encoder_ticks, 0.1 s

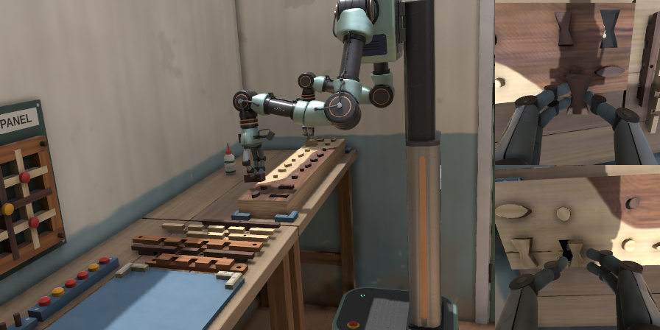R joints -8 3 118 3 -109 -88, 363 -250 113, 0 -1 -100, 0 100 -1, 27, tips 0 -23 145, 12 21 146, -12 21 146. L joints -1 27 105 21 -107 -92, 393 386 114, -7 12 -99, 12 99 11, 17, tips 0 17 145, 12 -18 146, -12 -17 147. Torso joints 863. Base. Camera -196 1896 534, 36 -90 -23, -93 -35 -9
1954,2087,3386,2085,806,1041,27,0,-23,145,12,21,146,-12,21,146,2034,2353,3245,2286,831,1005,17,0,17,145,12,-18,146,-12,-17,147,863,0,0,2048

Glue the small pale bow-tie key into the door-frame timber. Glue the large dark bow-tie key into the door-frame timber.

1967,2091,3411,2091,767,1045,27,0,-22,145,12,21,146,-12,22,146,2034,2353,3245,2286,831,1005,3,0,12,143,12,-14,145,-12,-13,145,863,0,0,2048
